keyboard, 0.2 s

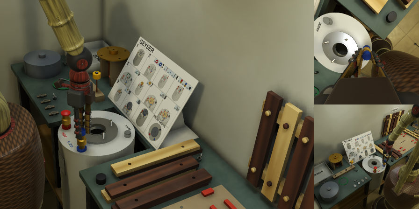R -201 882 1191, 0 100 0, -32 0 -95, 28. Base. Camera 986, 4 54 84, 100 -7 0

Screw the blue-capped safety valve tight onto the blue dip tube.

> e25 x6
